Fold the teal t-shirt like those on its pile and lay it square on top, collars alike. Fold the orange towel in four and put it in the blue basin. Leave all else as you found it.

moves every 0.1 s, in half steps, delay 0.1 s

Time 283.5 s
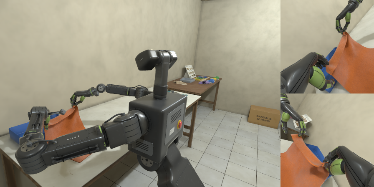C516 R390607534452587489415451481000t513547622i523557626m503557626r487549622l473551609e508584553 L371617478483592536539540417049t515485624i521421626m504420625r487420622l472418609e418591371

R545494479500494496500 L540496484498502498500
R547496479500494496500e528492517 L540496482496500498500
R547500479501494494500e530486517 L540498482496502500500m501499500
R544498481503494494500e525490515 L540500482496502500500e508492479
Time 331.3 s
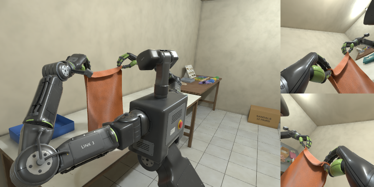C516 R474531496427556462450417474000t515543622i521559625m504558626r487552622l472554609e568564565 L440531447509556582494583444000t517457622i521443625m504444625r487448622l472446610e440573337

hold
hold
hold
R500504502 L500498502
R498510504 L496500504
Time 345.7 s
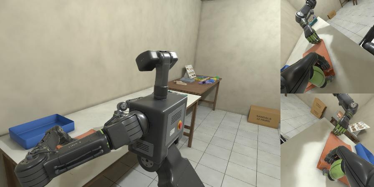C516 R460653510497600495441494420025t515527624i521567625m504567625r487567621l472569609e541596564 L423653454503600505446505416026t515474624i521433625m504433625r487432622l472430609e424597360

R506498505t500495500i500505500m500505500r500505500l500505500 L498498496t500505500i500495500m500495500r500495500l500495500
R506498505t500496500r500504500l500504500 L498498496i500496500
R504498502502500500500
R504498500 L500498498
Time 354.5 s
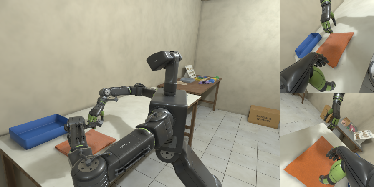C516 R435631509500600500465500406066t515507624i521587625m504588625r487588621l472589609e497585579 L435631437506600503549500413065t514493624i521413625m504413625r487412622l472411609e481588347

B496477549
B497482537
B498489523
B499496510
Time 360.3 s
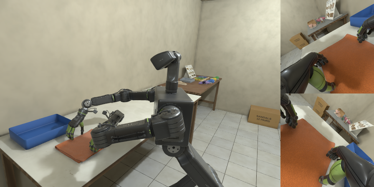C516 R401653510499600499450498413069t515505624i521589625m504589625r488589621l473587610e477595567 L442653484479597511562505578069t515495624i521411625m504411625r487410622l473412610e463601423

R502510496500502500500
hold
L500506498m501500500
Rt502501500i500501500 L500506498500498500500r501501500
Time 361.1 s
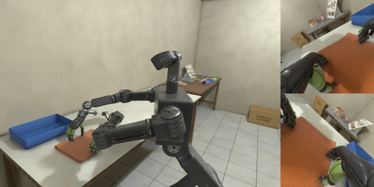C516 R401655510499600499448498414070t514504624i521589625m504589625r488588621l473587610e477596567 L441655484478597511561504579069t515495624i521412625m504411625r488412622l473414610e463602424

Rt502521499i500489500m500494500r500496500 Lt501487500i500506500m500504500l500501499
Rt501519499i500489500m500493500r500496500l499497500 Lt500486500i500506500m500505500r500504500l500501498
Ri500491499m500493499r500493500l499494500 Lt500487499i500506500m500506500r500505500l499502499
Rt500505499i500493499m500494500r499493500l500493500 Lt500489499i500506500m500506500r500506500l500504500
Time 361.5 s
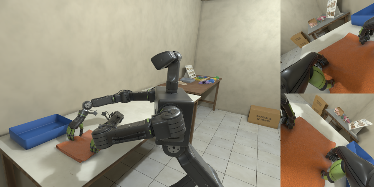C516 R401655510499600498448498414043t516523624i521579626m504582625r488582621l473584609e477596567 L441655484478597511561504579052t516484624i521419625m505414625r488417622l473417609e463602424

Rt500499500i500497500m500497500r499496500l500497500 Lt499493499m500506500r500507500l500505500
Rt500492501i500502501m500501501r500502500l500502500 L502504498t499498500i500503500m499505500r499507500l500505500
Rt500488501i500505500m500503500r500505500l500504500 Lm499505501r499507500l500505500
Rt500488501i500506500m500503501l500504500 Lt499501501
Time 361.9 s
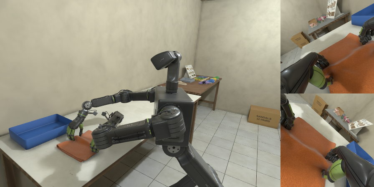C516 R401655509499600498448498414040t515522624i521576625m504579625r487578621l472580609e477596567 L441655484478597511561505579040t516477623i521424625m504420625r488423622l473423609e463602424

Rt500489501i500506500m500503501l500503500 Lt499502501r500505500l500503500
Rt500492500 Li500501500m500502500l500503500
Rt500493500i500503500 Lm500502500r500504500
Rt500499500i500501500r500497500l500496500
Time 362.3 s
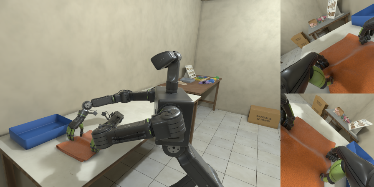C516 R401655509499600498448498414056t515511624i521582625m504582626r487581621l472584609e477596567 L441655484478597511560505580038t516478624i521425625m504423625r487427622l472427609e463602424

Rt500509500i500496500m500498500r500495500l500494500 Lt499503500i500499500r500501500l500499500
Rt501517498i500492499m500496499 Lt499505500i500497500m500499500r500496500l500495500
Rt501522497i500490499m500494499 Lt499507500i500496500m500498500r500493500l500492500
Ri500491499m500494499r500497500l500497500 Lt499507500m500497500l500493500
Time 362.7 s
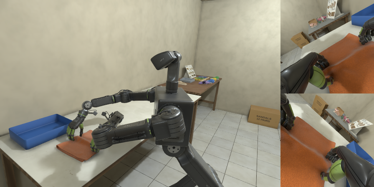C516 R401655510499600498448498414043t515520624i521577625m504579625r487577621l472578609e477596567 L441655484478597511560505579040t516479624i521424625m504423625r488426622l472424609e463602424

Rt500508499m500495500r500495500l500495500 Lt498507501m500498501r500494500
Rt500501500i500496500r500495500 Lt499501501i500501500r500502500l500504500
Rt500496501i500499500r500498500l500498500 Lt499495500i500503500m500501501r500505500l500506500
Rt500491502i500502501m500501501r500502500l500502500 Lt500490499i500505500m500502500
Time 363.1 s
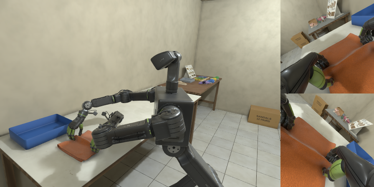C516 R401655509499600498448498414028t516530622i521572625m504574625r487572621l472574609e477596567 L441655484478597511560505580044t516482624i521422625m504422625r488422622l472422609e463602424

Rt499488502i500503501m500502501r500505500l500505500 Lt500488498i500506500m500503500r500504500
Rt499489501i500504500 Lt499492499r500503500l500502500
Rt499490501i500503500m500502500 Lt499497500m500503500r500504500l500503500
Rt500492501i500503500 Lt499501500m500503500r500505500l500504500
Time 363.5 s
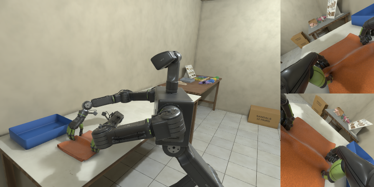C516 R401655510499600498448498414040t515520624i521575625m504575625r487576621l472578609e477596567 L441655484478597511560505579031t516472623i521428625m504424625r488427622l472426609e463602424

Lr500505500
Rt500499500r500496500l500496500 Lt499501500l500502500
Rt501509499i500497500m500498500r500494500l500494500 Lt499502501i500499500r500501500l501500500
Rt501516497i500493499m500496499 Lt499505501r500498500l500497500
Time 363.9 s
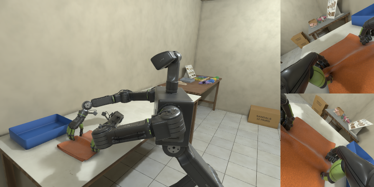C516 R401655510499600498448498414043t515518624i521576625m504576625r487573621l472575609e477596567 L441655484478597511560505580031t516473623i521429625m504426625r488430622l472429609e463602424

Rt502521496i500490499m500494499 Lt499506501i500498500r500497500l500495500
Rt501517496i500491499m500494499r500498500l501498500 Lt499504501i500501500m500503501r500499500l500498500
Rt501512498i500492499m500495500r500497500l501497500 Lt499498500i500502500m500500501r500503500l500503500
Rt500506499m500496500r500495500l500496500 Lt500492499i500505499m500501500
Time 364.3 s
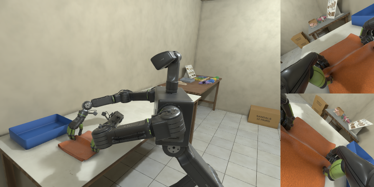C516 R401655509499600498448498414017t516536621i521568624m504570624r487570621l473571609e477596567 L441655484478597511560505580032t516475624i521429625m504427625r488429622l472427609e463602424

Rt500501500i500497499r500495500l500495500 Lt500488497i500507499m500502499l500504500
Rt499499501i500497500m500497500r500495500l500495500 Lt500487497i500507499m500503499r500503500
Rt499498501i500499500 Lt500487496i500507498m500504499r500503500l500502500
Rt500500501i500498500 Lt500490498i500506499m500505500r500504500l500502500
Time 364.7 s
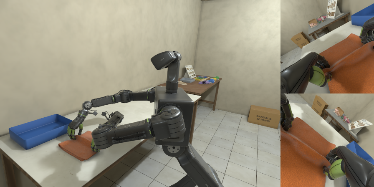C516 R401655509499600498448498414016t516535622i521566624m504568625r487564621l472566609e477596567 L441655484478597511560505579018t516464622i521435624m504428624r488431622l472430609e463602424

Rt500507498i500494499m500496499r500499500l500499500 Lt500492498l500502500
Rt501511497i500493499m500495499r500499500l500499500 Li500505499m500504500r499503500l500502500
Rt501511496i500492498m500495499r500498500l500498500 Lt501492497i499506498m500505499r499504500l500503500
Rm500495499
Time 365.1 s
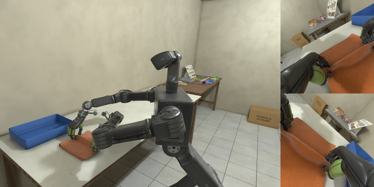C516 R401655510499600498448498414011t516537622i521563624m504565624r487563621l472565609e477596567 L441655484478597510560505579012t516461622i521437624m504431624r488433622l472433609e463602424

Rt500510496i500493498r500498500l500498500
Rt500510497 Li500506499
hold
Rm500496499r500499500
Rl500499500 Lm500504500r500503500l500501500
Rm500495499r500499500 Lt500492497i500506498
hold
Rt501510496 Lt500491497i500507498l500501500
Ri499493498r500499500 Lm500504499
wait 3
Lr500502499
hold
hold
R502496500 L504498498r500502500
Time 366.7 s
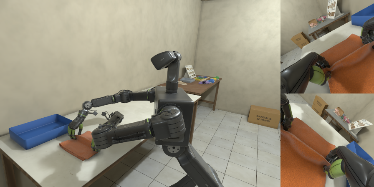C516 R401655509499600498448498414009t516538622i520562624m504563625r487559622l472561609e477596567 L441655484478597510561505579010t516460622i521438624m504433624r487437622l472436609e463602424

R502492500 L504492498
R502488500 L502490498
R502484500t501511496 L502486498l500501500
R502480498 L502484498t501491497i499508498m500503500r500501500e496486502
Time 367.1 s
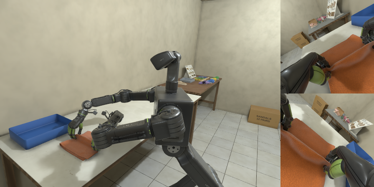C516 R401654510499600498448498414009t516538622i520562624m504563625r487559621l472561609e477595567 L441653484479597511561505579009t516460621i521437625m504435624r487438622l472436609e463602424

R502482498i500492498l500499500 L502484498e494480501
R502482498 L502484498r500501500e496484502
R502484498 L502484498t501490497m500503499r500501500l500501500e496484500
R502484496m501495499 L502484498r500501500e496484500
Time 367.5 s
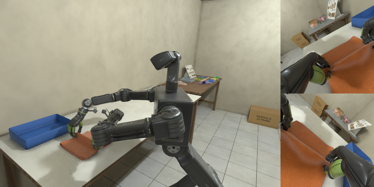C516 R401650510499600498448498414009t516538622i521562624m504563625r487559621l472561609e477594568 L441650484478597511561504579008t516460622i521438625m504435625r487439622l472437609e462599424

R502486498r500499500 L500486498i500509498e496486500
R502488498 L502490498t501490496m500504499r500501500e498492500
R502494498t500512496i500492498 Lt501489496i500510497l501501500e500498502
Lr500501500
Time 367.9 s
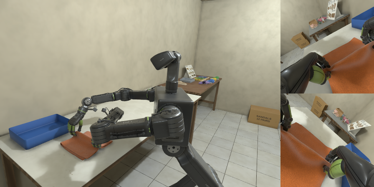C516 R401648510499600498448498414009t516538622i521562624m504562625r487558622l472560609e477592568 L441648484479597511561504579008t516459622i521438625m504435625r487440622l472438609e461596424

Rl500499500 Lm500504499r500501500
Rt500513496i500492498m500495498r500499500 Ll500501500
R502496498 L500496498r500501500
R502492498i499491497m500494498l500499500 L500492498i499510497
R502488498t500513495r500498500 L502488498e498490502
R502480498l500499500 L502482498e496480502
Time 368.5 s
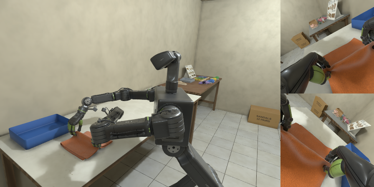C516 R401648510499600498448498414008t516538623i521561625m504563625r487558622l472559609e477592568 L441648484479597511560504580008t516459622i521438625m504436625r487441622l473440609e461595424

R502474498 L502476498e494472499
R502470498 L502472498e494468499
R504468498 L502468498e496470504
R502466498498500502500 L502466498500500498500e496470502
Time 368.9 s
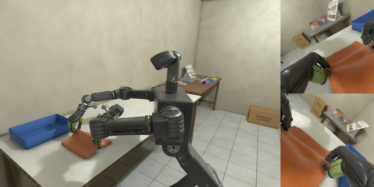C516 R401643510499600499448498414008t516538623i520561625m504562625r487557622l472558609e477590569 L441643484478597511560505579008t516459622i521438625m504436625r487442622l473440609e460590424

R502466498 L502466498e496472498
R502466498 L502466498e498472502
R502464496 L502466498e498468502
R502466496 L502468498e498470500
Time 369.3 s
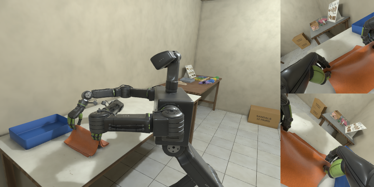C516 R401636510498600498448497414008t516538623i520561625m504562625r487557622l472558609e477587570 L441635484479597511560504580008t516460622i521438625m504436625r487442622l473440609e459584424

R502468498 L502466498e498466500
R502466498e498494498 L502466498e500460502
R502464498e498484500 L502466498500500498500e500456502
R502466498 L502466498e504448504
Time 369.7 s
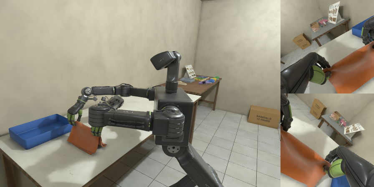C516 R401629510498600498448497414008t516538623i520561625m504562625r487557622l472558609e477585570 L441629484479597511560504580008t516460622i521438625m504436625r487442622l473440609e459576424

R502468498 L502468498e506448505
R502470496498500500500 L502470498e506460505
R502472496 L502472498e504470498
R502478498 L502478498e504474500
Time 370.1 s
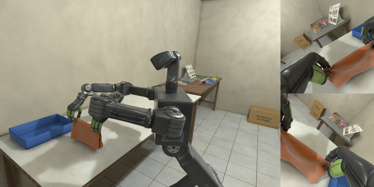C516 R401622510499600497448497414008t516538623i520561625m504562625r487557622l472558609e477580570 L441622484480597511560504580008t516460622i521438625m504436625r487442622l473440609e460564425

R502484498 L502486498e504478500
L502492498e504486504
Le502494502
hold
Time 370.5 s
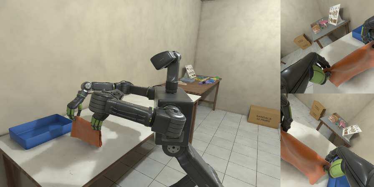C516 R401620510499600497448497414008t516538623i520561625m504562625r487557622l472558609e477580570 L441620484480597511560504580008t516460622i521438625m504436625r487442622l473440609e461561425

hold
hold
hold
hold
